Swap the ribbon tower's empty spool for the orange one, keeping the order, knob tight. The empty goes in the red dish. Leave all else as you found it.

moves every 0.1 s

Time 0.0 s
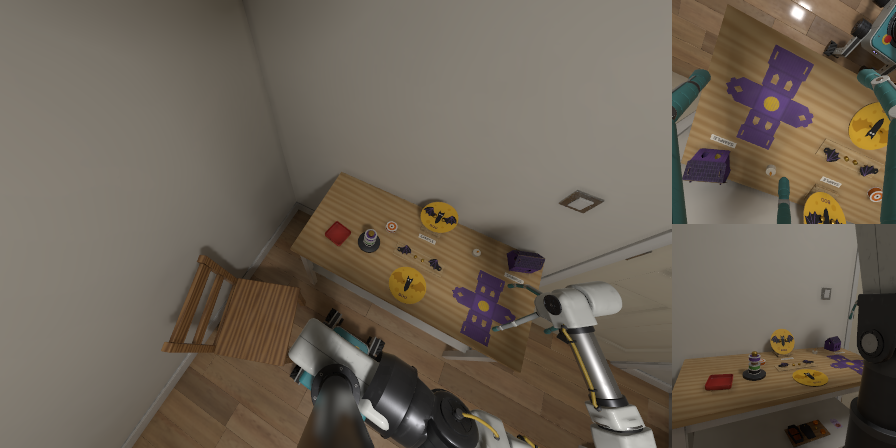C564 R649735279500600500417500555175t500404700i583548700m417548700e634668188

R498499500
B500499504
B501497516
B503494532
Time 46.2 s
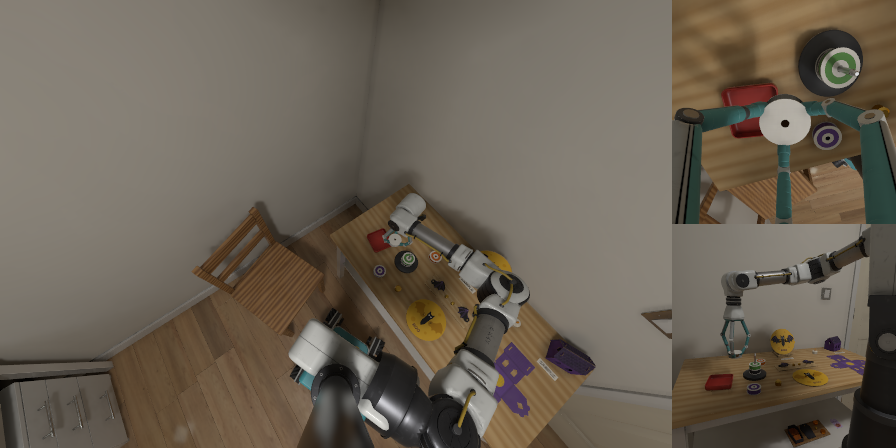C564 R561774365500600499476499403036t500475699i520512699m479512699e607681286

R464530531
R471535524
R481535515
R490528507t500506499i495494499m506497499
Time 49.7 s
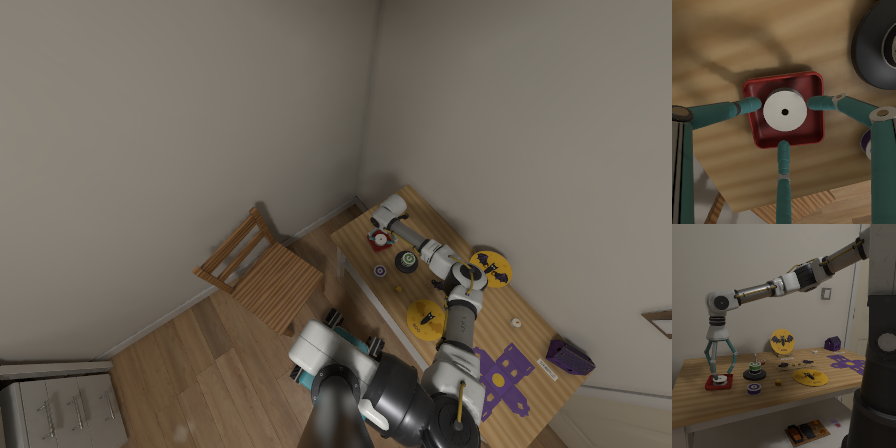C564 R553790375500600500474500404060t500464699i532518699m468518699e590690294

R504452498500507500500
R515447494500507500500
R527450489500507500500e532474489
R542464484499507500500e537478480
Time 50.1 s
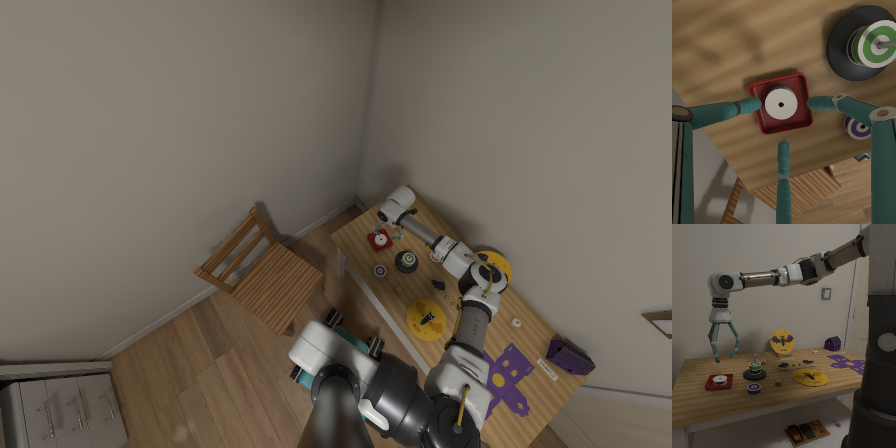C564 R558773373500600501465501406060t500464699i532518699m468518699e599682292

R552479481499507500500e537485475
R558492478499507500500
R559497478500507500500
R559499478500507500500
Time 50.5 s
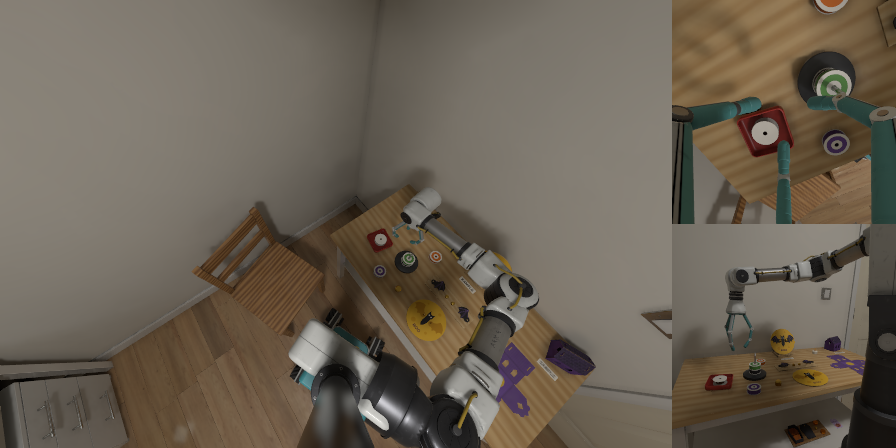C564 R578768365500600500457500410060t500464699i532518699m468518699e613678281

R559499478500507500500
R559499478499507499500
R559501478499507499500e522495472
R556510479500507499500e518499475
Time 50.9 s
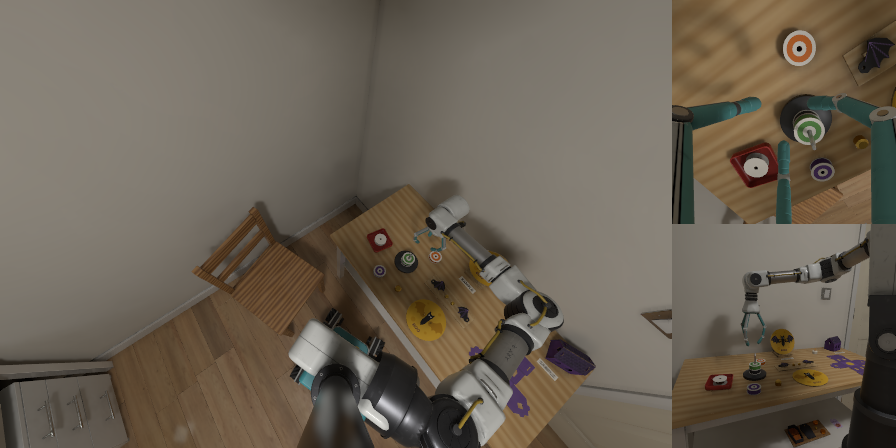C564 R599768358500600500449500414060t500464699i532518699m468518699e622677270

R551521481500507500500
R538537485500507500500
R524547491500507500500
R510545496500507499500
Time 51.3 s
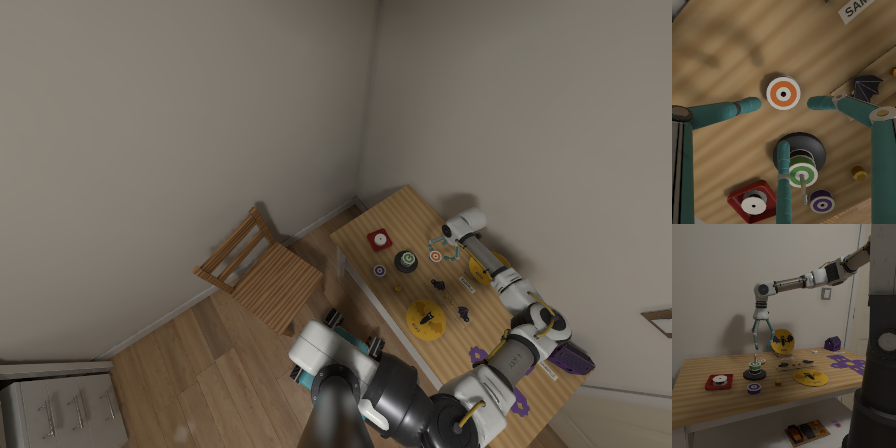C564 R614780352499600500442499419060t500464699i532518699m468518699e624682264

R502535499500507499500
R499519500
R498508499
hold
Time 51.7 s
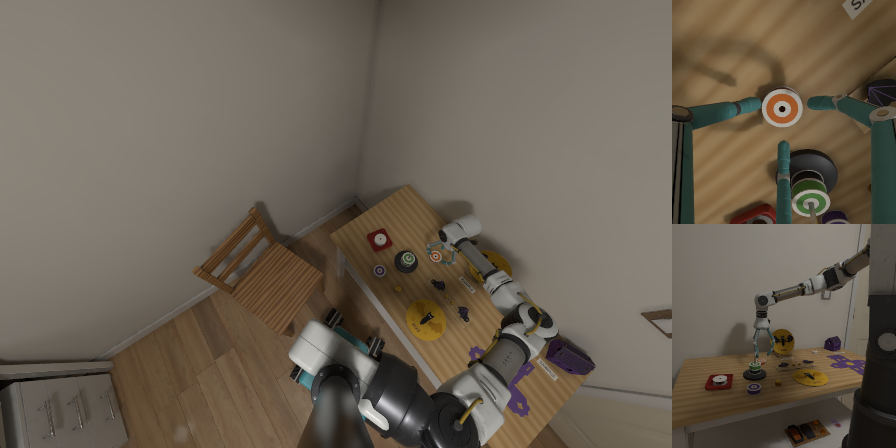C564 R615790352500600500437500423060t500464699i532518699m468518699e622687265

hold
hold
R499508501t500497500i502501500m497502500
R499517502t500495500i504502500m496503500
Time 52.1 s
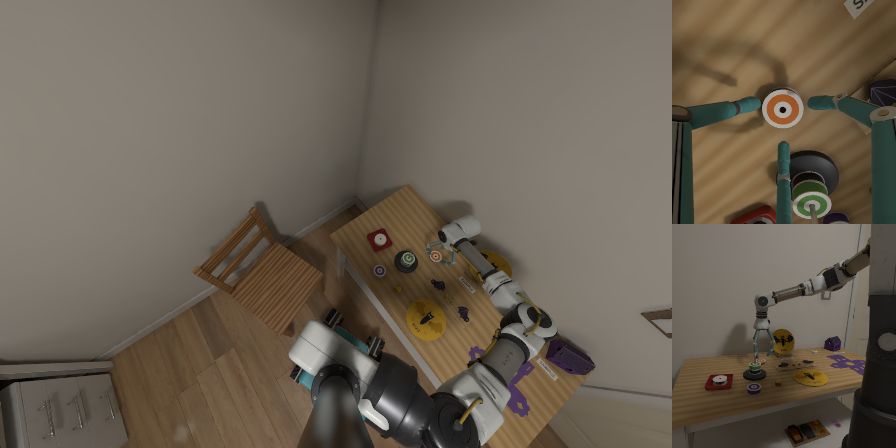C564 R615791352500600500437500423064t500462699i533519699m467519699e621687265

R498523501i503502500
R499522500
R499516500
R499511499e496504504
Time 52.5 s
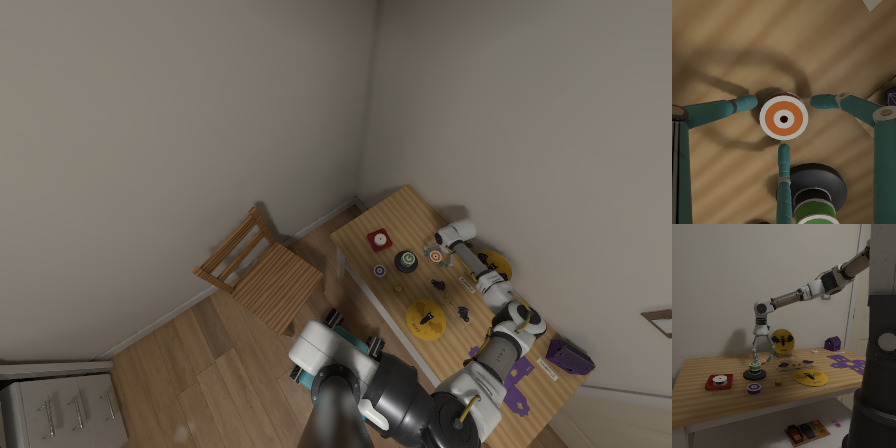C564 R615799352500600500437500422069t500459699i535520699m465521699e618691267

R499505499
hold
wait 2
R499499500500501500500t500503500i498499500m502499500
Rt500505500i496498500m504497500
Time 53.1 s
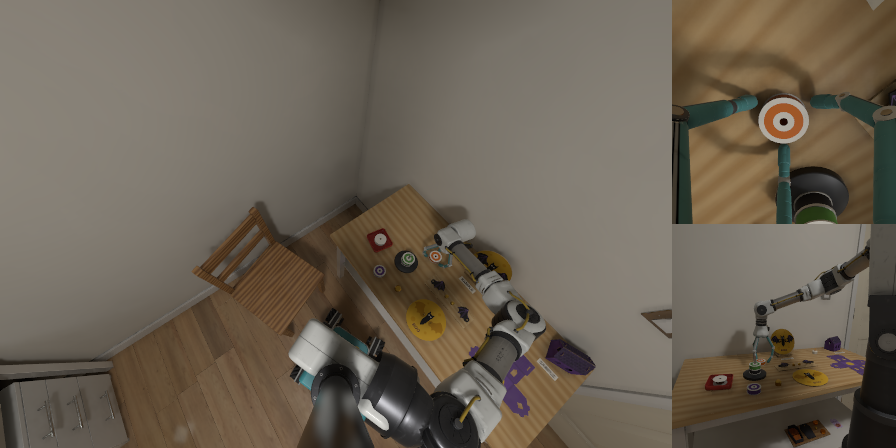C564 R615800352500600500437500423068t500460699i535520699m465520699e618691267

R498499500500501500500t500505500i496498500
R498499499500501500500t500505500i496498500m504498500
Rt500505500i496498500m504498500
R499498499500501500500t500505500i496497500m504498500
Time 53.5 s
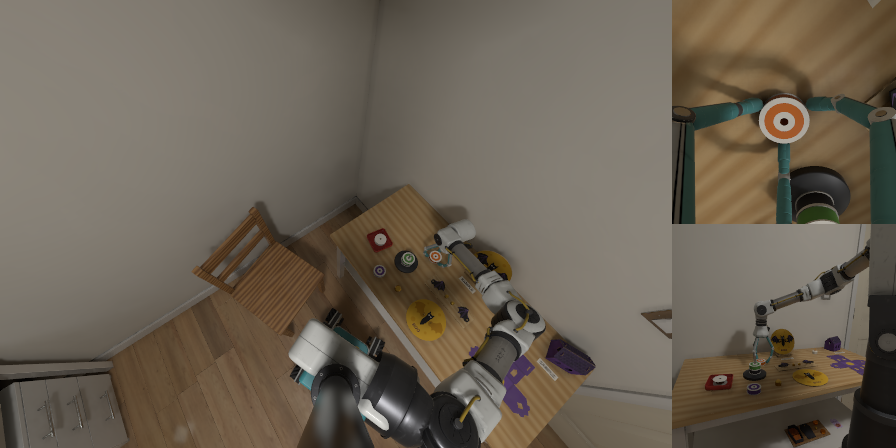C564 R615800352500600500436500424056t500467699i530518699m470517699e618691267

Rt500505500i496497500m504498500
Rt500502500i498498500
Rt500506498i492495498m508495498
Rt500508498i488494497m511493497
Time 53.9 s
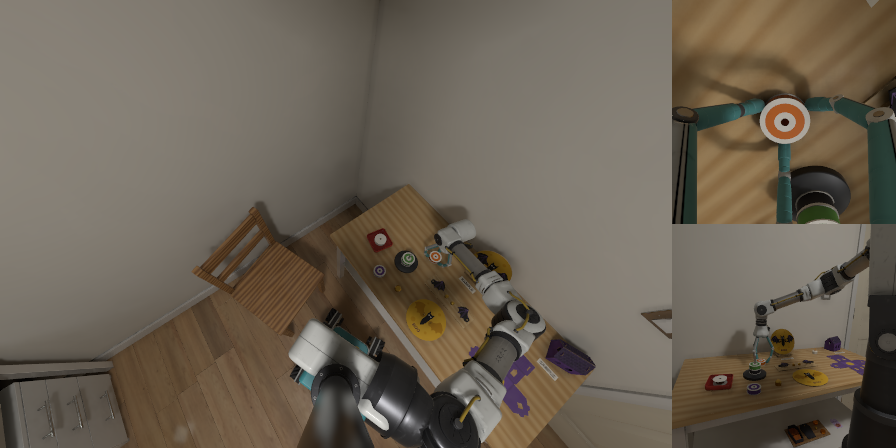C564 R615800352500600500435500424052t500469700i529517700m472517700e618691267

hold
R499497500
R499488500
R498476500i490494498
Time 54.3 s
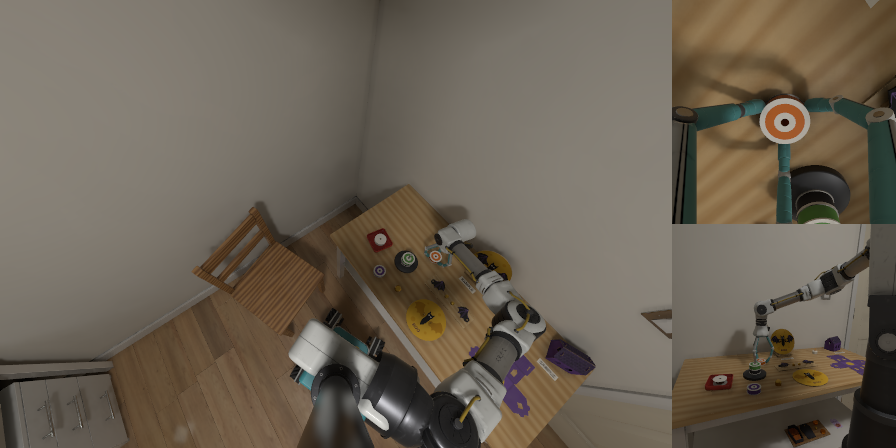C564 R615799352500600500435500424051t500469699i528517699m472516699e618691267

R497459499
R493446499
R484440498
R471443495e512474495
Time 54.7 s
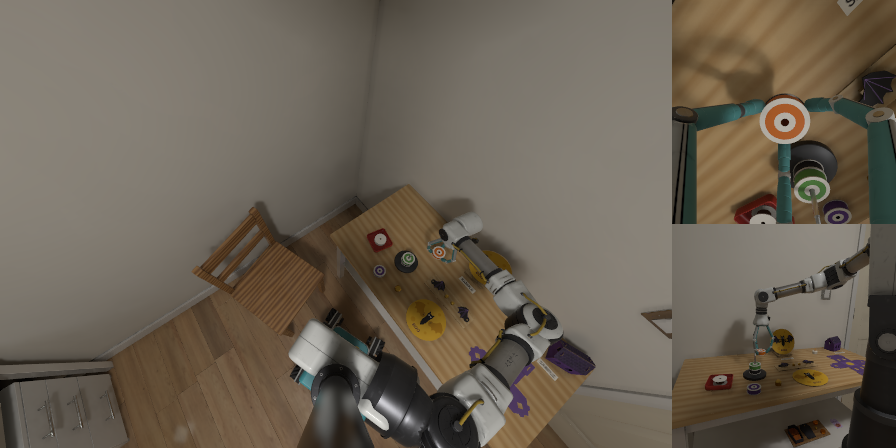C564 R613782352500600500435500424051t500469699i528517699m472516699e623683264

R456455493
R445469492
R438482491
R438490491
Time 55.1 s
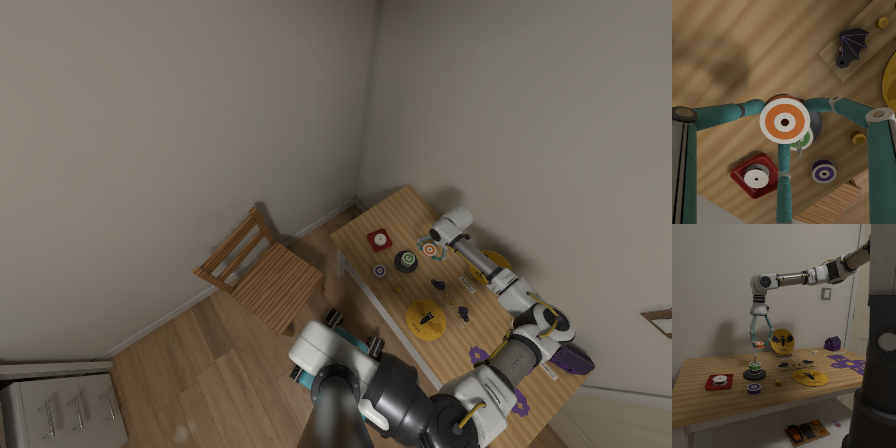C564 R596770350500600500435500424051t500469699i528517699m472516699e625679264

R448498492
R462504494
R479505497
hold
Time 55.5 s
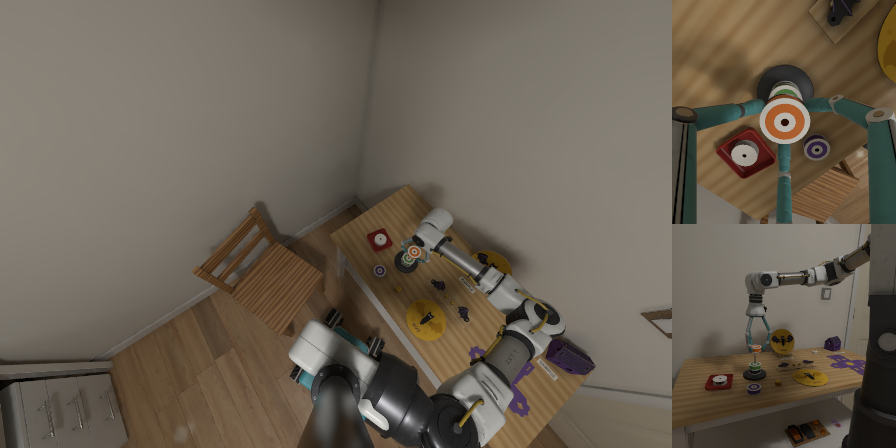C564 R581770348500600500435500424051t500469699i528517699m472516699e622681267

R497500499
hold
hold
hold
R499501500
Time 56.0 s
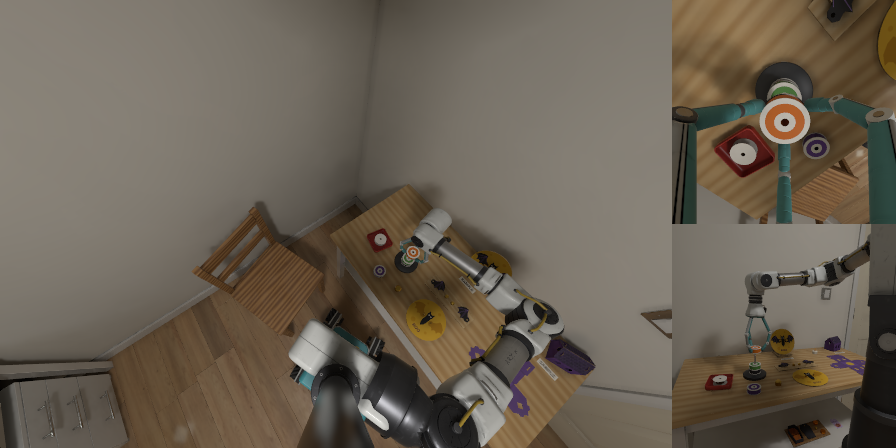C564 R581770347500600500435500424051t500469699i528517699m472516699e622681267

R498503499
R498505499
R498506499
R499506499
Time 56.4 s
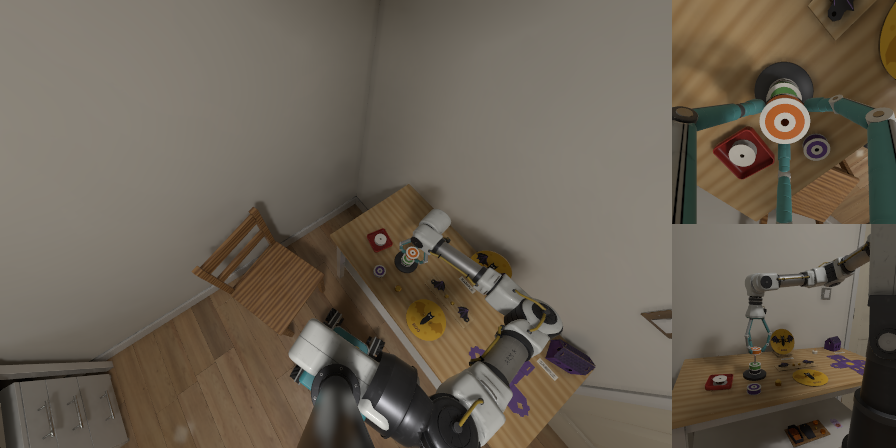C564 R580772347500600500435500424051t500469699i528517699m472516699e622682267

R499506499
R499506500
R499506500
R499506500
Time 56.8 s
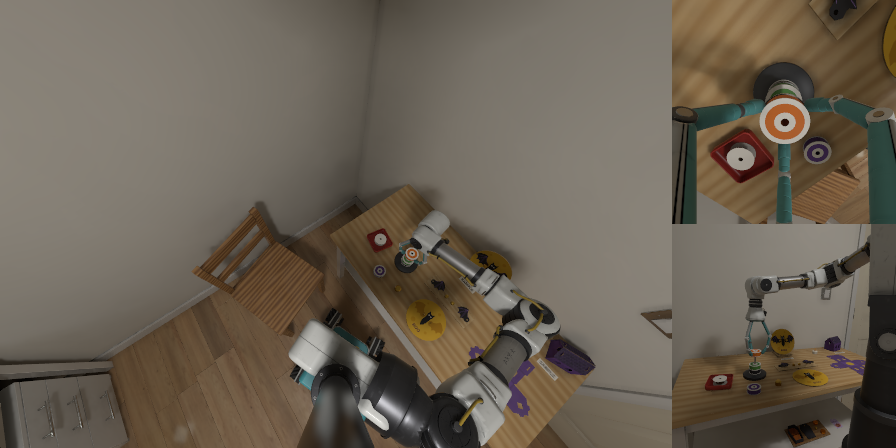C564 R580775347500600500435500424051t500469699i528517699m472516699e622684267

R499506500
R498506500
R498505500i489495498
R498505499
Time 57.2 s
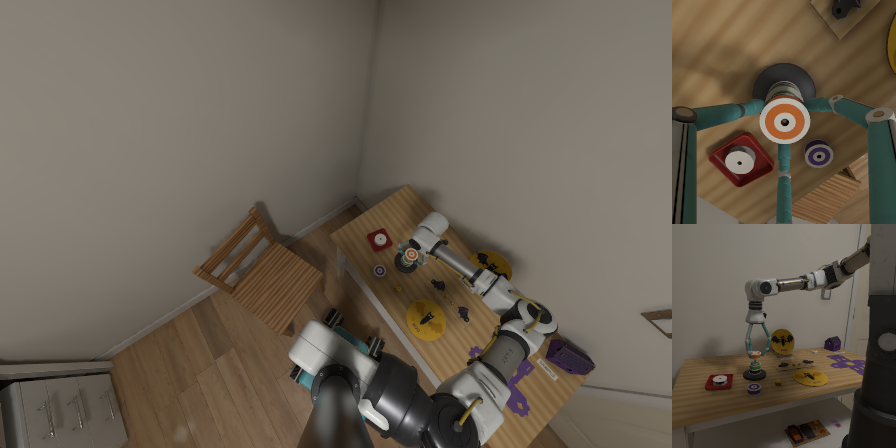C564 R581777347500600500435500424051t500469699i528517699m472516699e621685267

R498506499
R498506499e499500502
R498506500
R498506500
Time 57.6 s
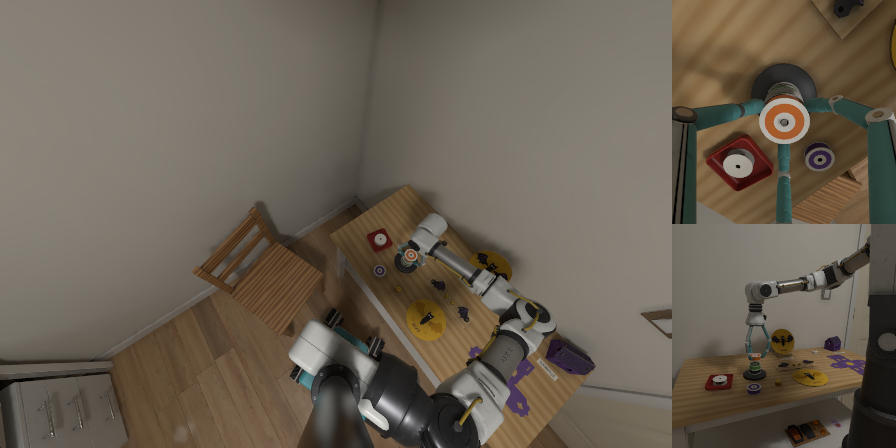C564 R580780347500600500435500424051t500469699i528517699m472516699e620685268

R498506499
R498506499
R498506500
R498506500
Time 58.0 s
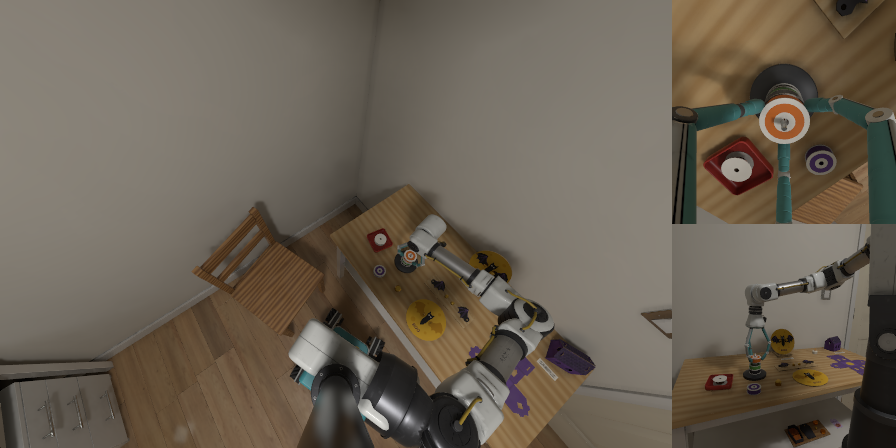C564 R580782347500600500435500424051t500469699i528516699m472516699e620686268

R499506499
R499506499
R499505499
R498503500
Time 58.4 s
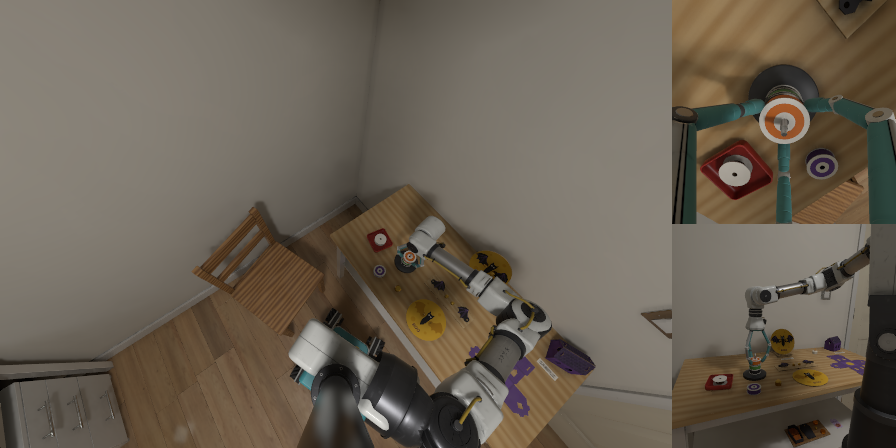C564 R580785347500600500435500424051t500469699i528516699m472516699e619688268

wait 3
Rt500504499i494497499m505497499
R499498500t500501500i499500500m501500500
R499497500t500499500i501500500m499500500
R499496500t500499500i501501500m499501500
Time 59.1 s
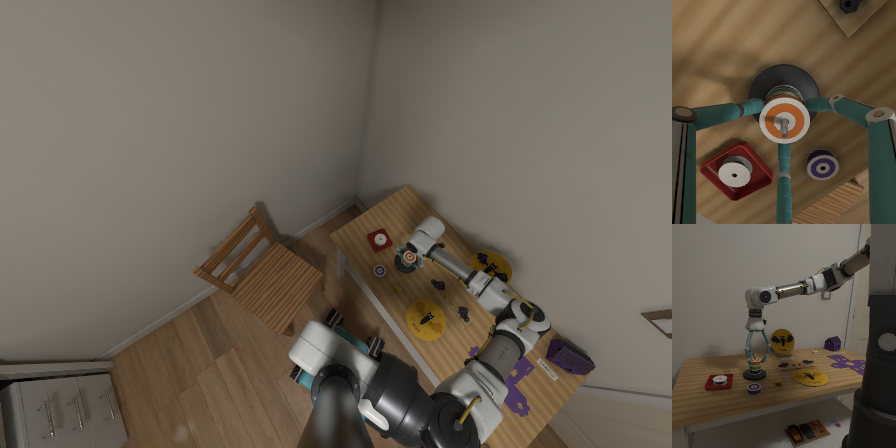C564 R580785347500600500435500424054t500468699i529517700m471517699e619688268

R499494499t500498500i501501500m498501500
R499492499t500498500i502502500m498501500
R499488499t500492500i506504500m493504500
R499483500t500487500i511506500m489506500
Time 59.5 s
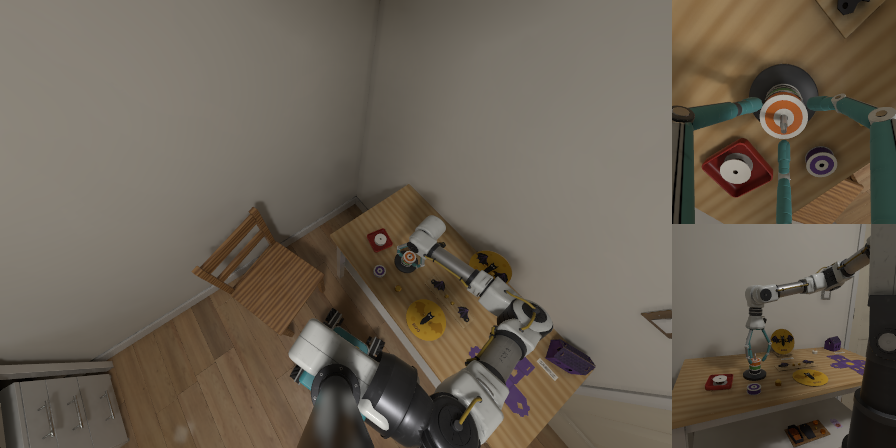C564 R580783347500600500435500424062t500463699i532519700m468518699e620687268

R499477500t500486500i511506500m488507500
R497473499t500492500
R488472496
R476474492
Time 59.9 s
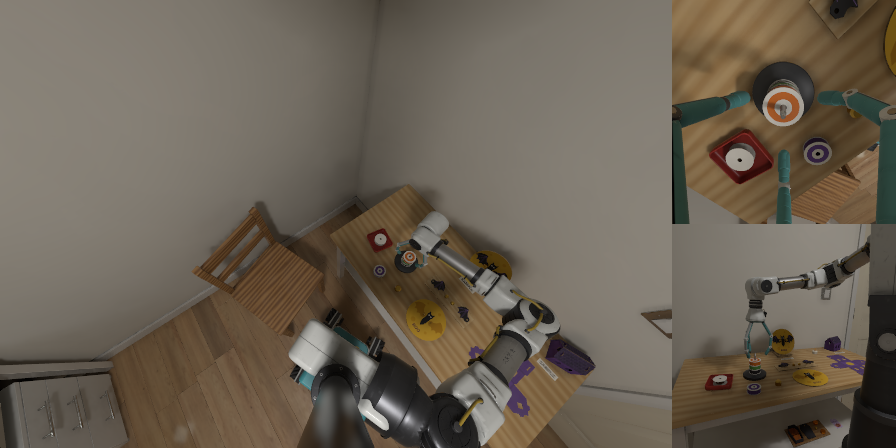C564 R579774347500600500435500424087t500450699i543525700m456525699e622683267

R461487486
R450501481
R444514479
R445520480
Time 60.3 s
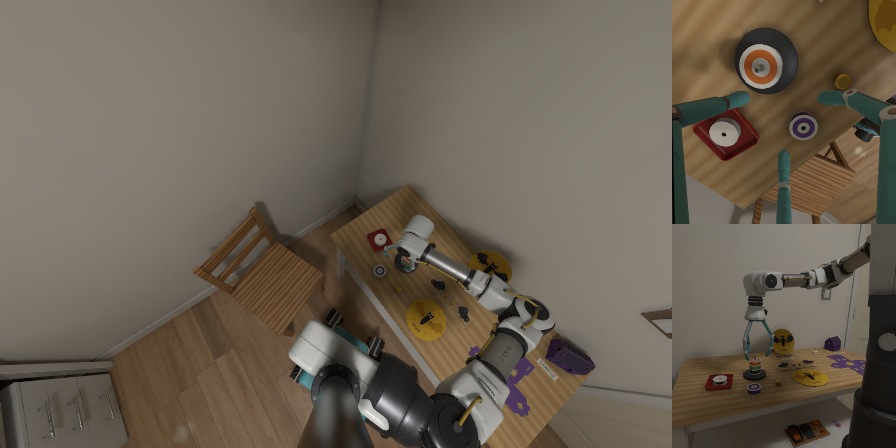C564 R564773341500600500435500424088t500450699i543525700m456525699e619685270

R452529483
R460536485e483524507
R473536490e486521504
R486530495e491515501
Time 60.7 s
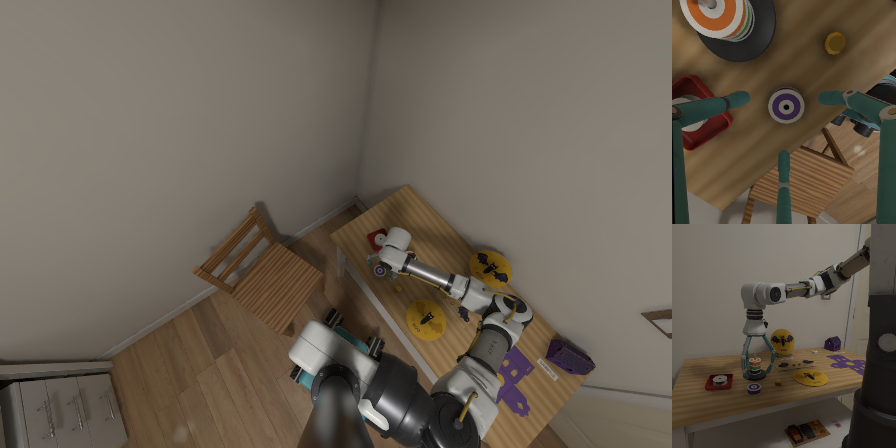C564 R549784336500600500435500424088t500450699i543525700m456525699e613693273

R495518498
hold
hold
hold
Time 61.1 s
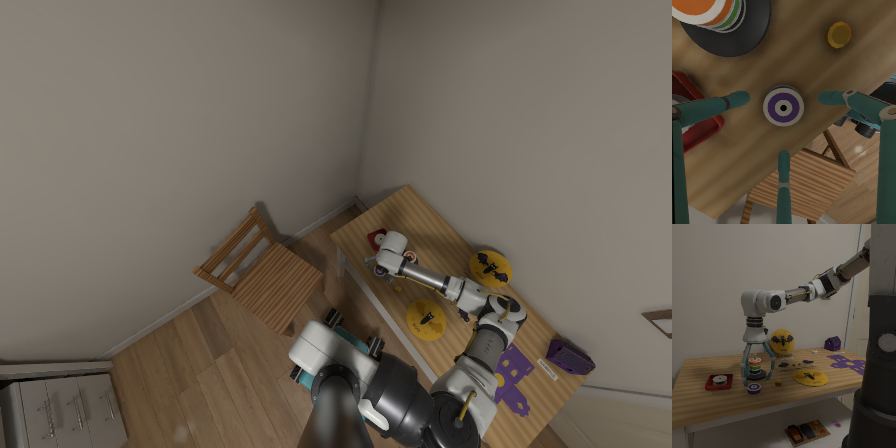C564 R548789336500600500435500424088t500450699i543525700m456525699e612696273

R499509500t500503500i498498500m502499500
R500518500t500505500i496497500m504497500
R500524500t500505500
R499522500t500505500i495498500m504498500
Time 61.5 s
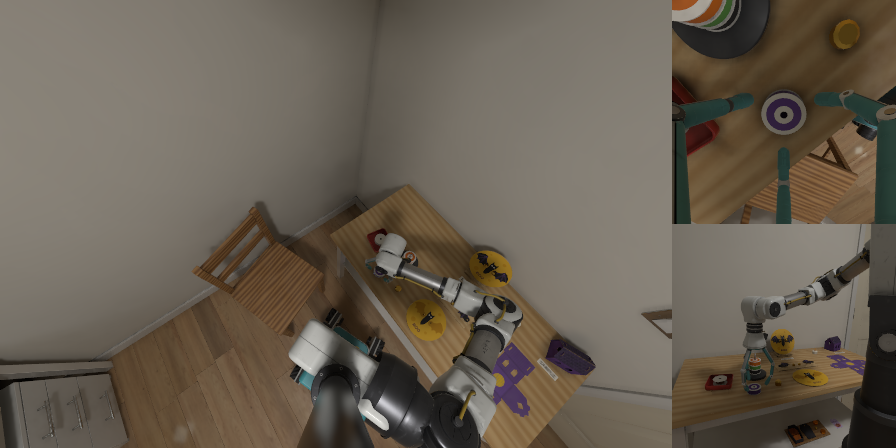C564 R549796336500600500435499424078t500455699i539522700m460523699e611698273

R498518500t500505500i495498500m505498500
R499512499t500505500i496498500
R499506500t500505500i496497500m504497500
Rt500505500i496497500m504497500
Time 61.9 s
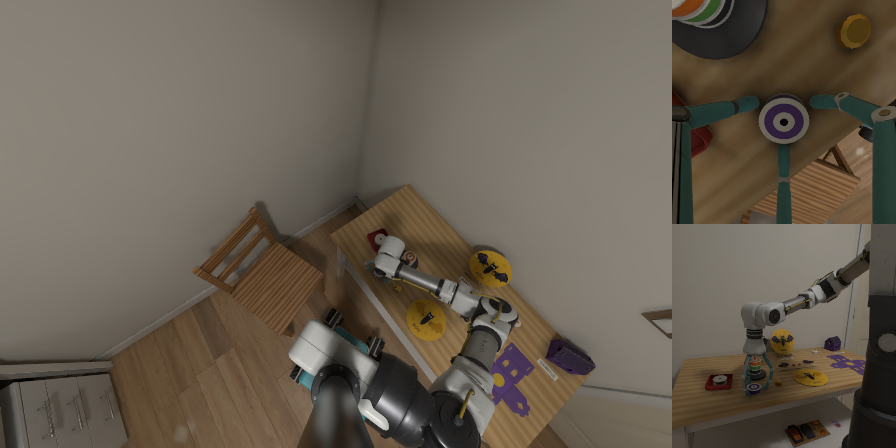C564 R548800336500600500435500424066t500462699i534519700m465520699e609701272

Rt500505500i495497500m504497500
Rt500505500i495497500m504498500
Rt500505500i495497500m505498500
Rt500505500i495497500m505498500
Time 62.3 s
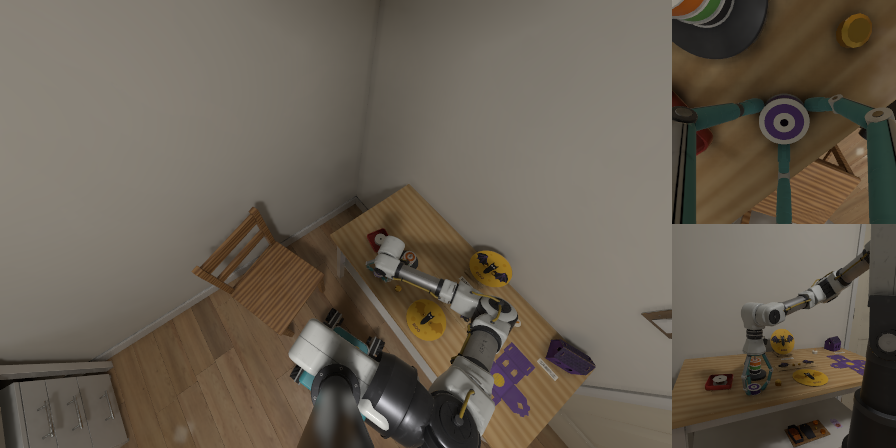C564 R548800336500600500435500424053t500468700i528516700m471517700e609701272

Rt500505500i499500500m504497500
Rt500502499i497498499m502498499
Rt500505498i491494497m507495498
Rt500508498i487492497m511493497
Ri489493497
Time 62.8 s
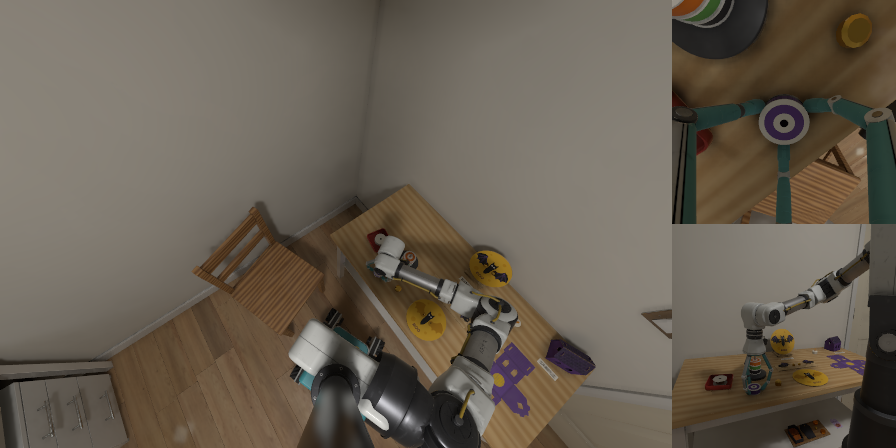C564 R548800336500600500435500424050t500469699i527516699m472516699e609701272

R499497499m511495498
R499488499
R499476500
R500459501
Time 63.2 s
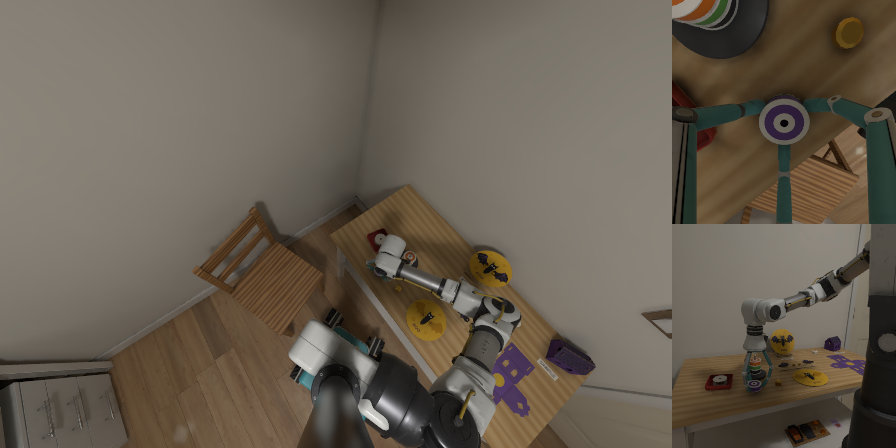C564 R548795336500600500435500424050t500469699i527515699m472516699e610699272

R503446502
R512441505
R524443508
R538455514
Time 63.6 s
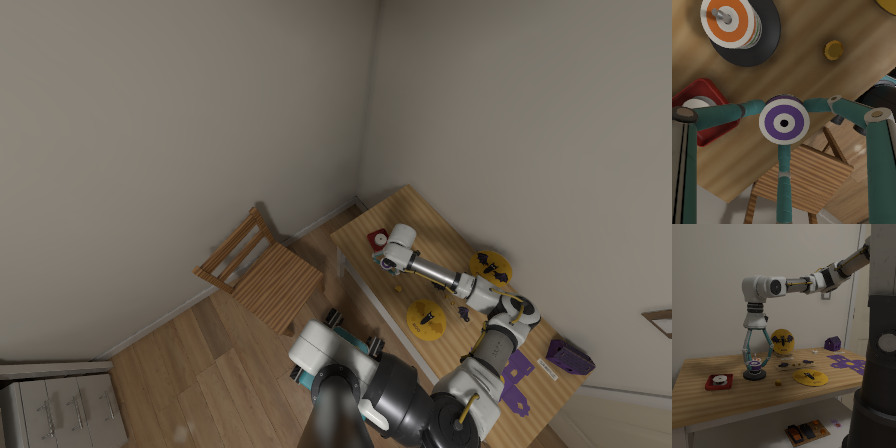C564 R555775338500600500435500424050t500469699i527515699m472516699e616689272

R549468518
R556482521
R557490521
R546499517
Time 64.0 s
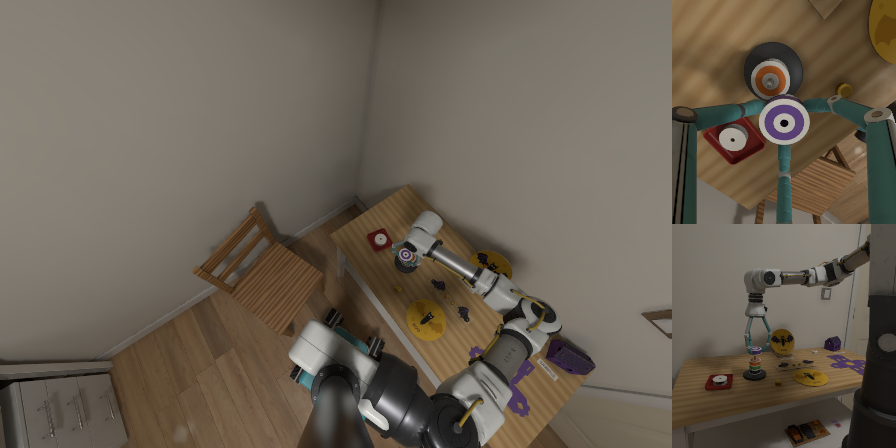C564 R574769345499600500435499424050t500469699i527515699m472516699e622682268

R532504512
R516505506
R506502502
R500500500501501499500
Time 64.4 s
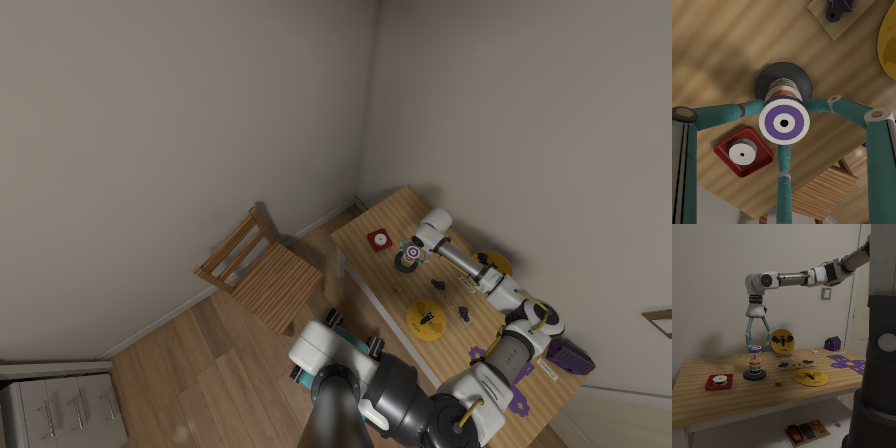C564 R581770347499600500435499424050t500469699i527515699m472516699e622681267

hold
hold
hold
R499501500
R499504501
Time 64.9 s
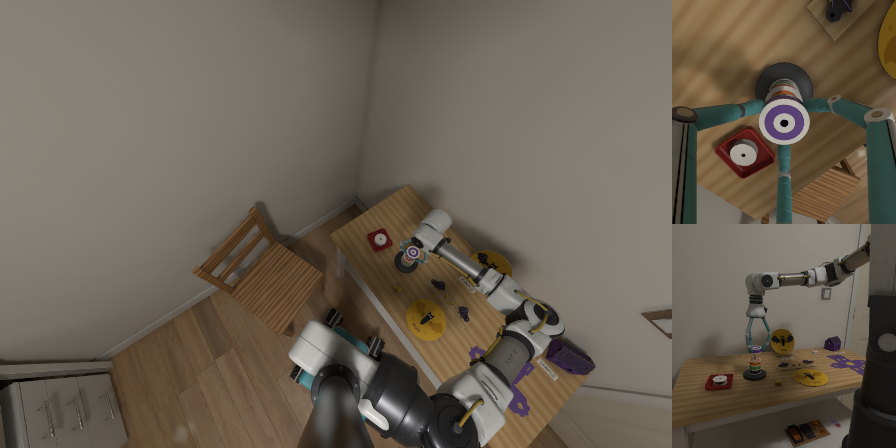C564 R581771347500600500435500424050t500469699i527515699m472516699e623681267

R499506501
R498506500
R498505499
R498505499m510493498
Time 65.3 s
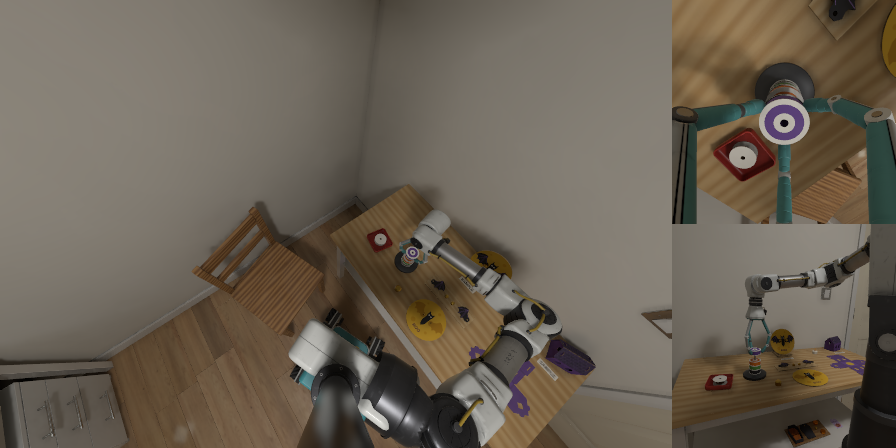C564 R581773347500600500435500424050t500469699i527515699m472516699e622683267

R499506500e499500501
R499506500
R499506500
R499506499
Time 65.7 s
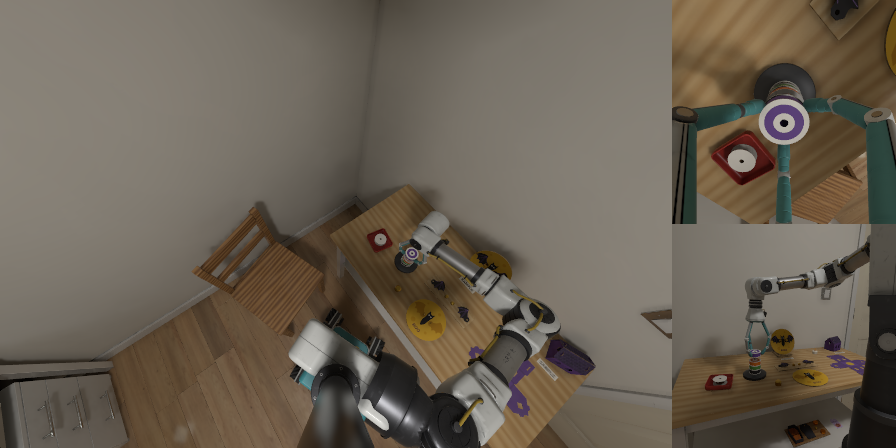C564 R581776347500600500435500424050t500469699i527515699m472516699e622683267

R499506499
R498506500
R498505500
R498505500
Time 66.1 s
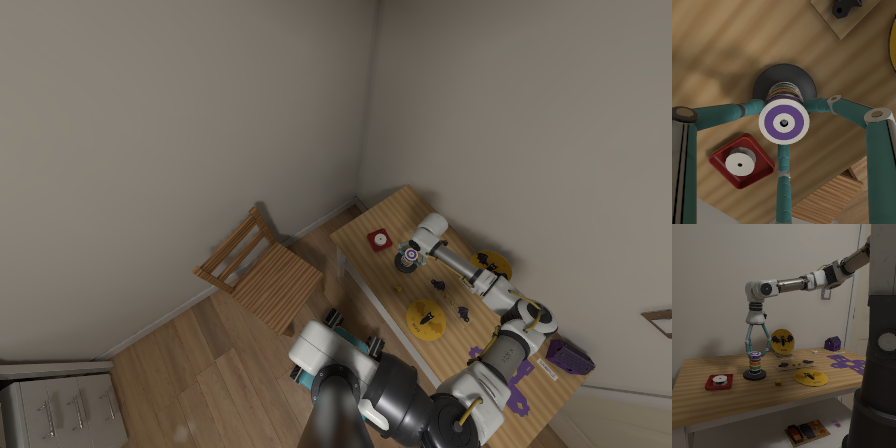C564 R581778347500600500435500424050t500469699i527515699m472516699e621685267

R499505500
R499506500
hold
hold
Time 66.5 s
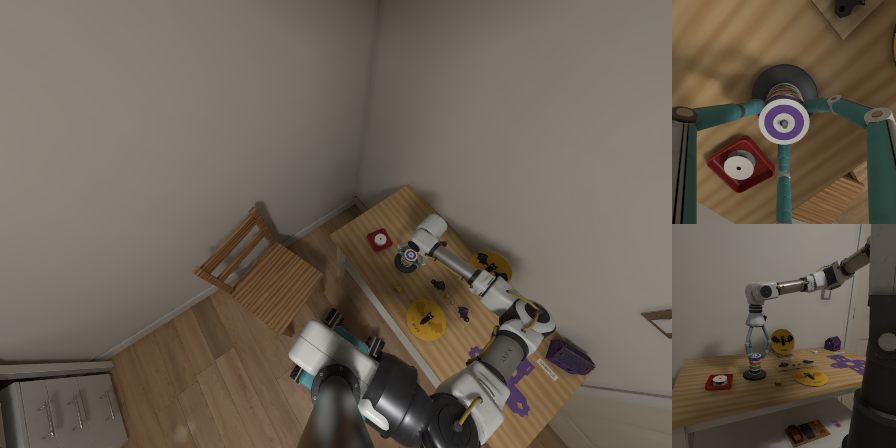C564 R581781347500600500435500424050t500469699i527515699m472516699e621686267

Rm511495497
hold
hold
Rt500505499i494497499m505497499
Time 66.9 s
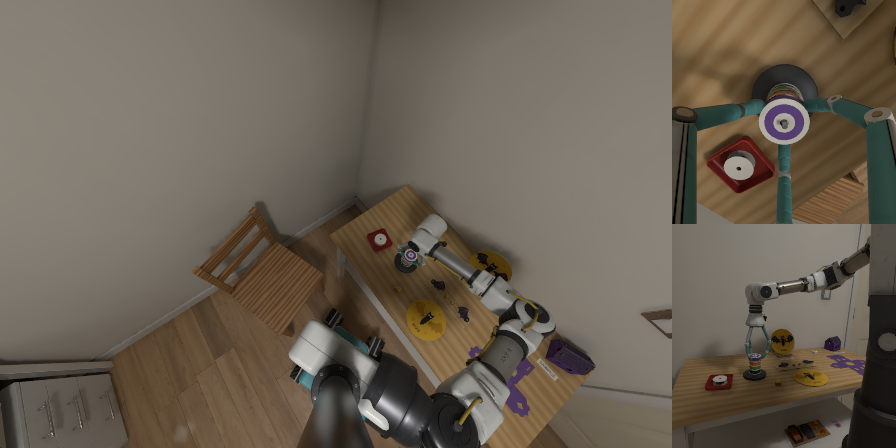C564 R581781347500600500435500424050t500469699i527515699m473516699e621686267

R498498499t500501500i499500500m500499500
R498497499t500499500i501500500m499500500
R499496500t500498500i501500500m499500500
R499494500t500498500i501501500m498501500
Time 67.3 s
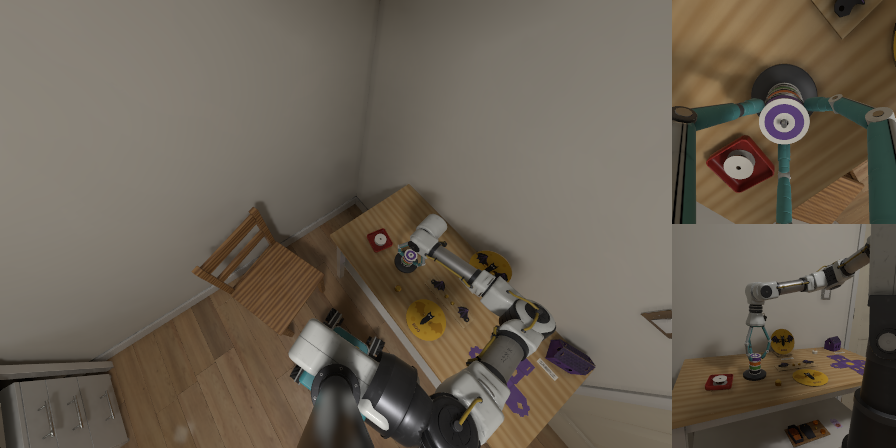C564 R581780347500600500435500424054t500467699i529516700m471517699e621686267

R499492500t500497500i502501500m498501500
R499488500t500494500i506504500m495503500
R499483500499498500500t500494500i505503500
R499478500499492500500
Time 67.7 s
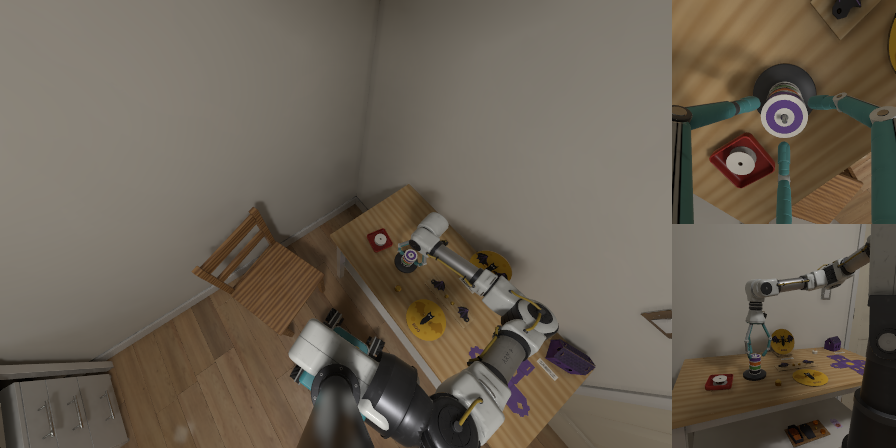C564 R581777347500600500435500424065t500461699i534519700m466519699e621684267

R497474497500484500500i501501500
R493478486500479500500
R487485472500477500500
R482498458500477500500
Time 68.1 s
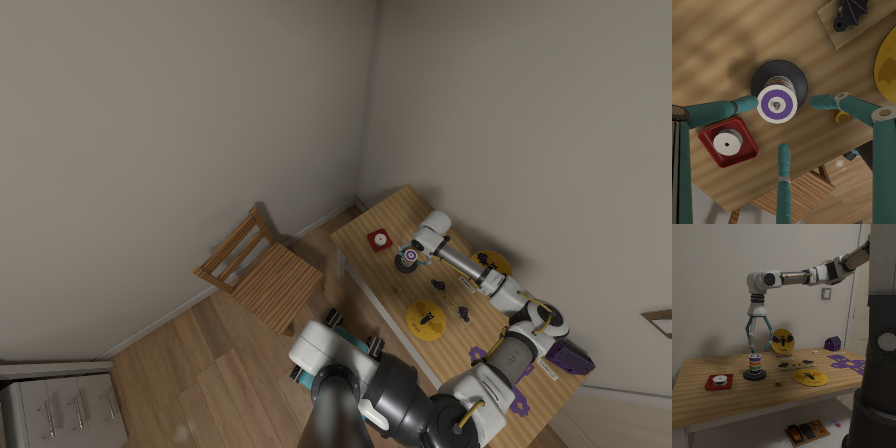C564 R579769343500600500454500411067t500460699i534520700m466520699e624679265

R479509450500477500500
R477519448500477500500e511507475
R478525450499477500500
R481533457499477500500
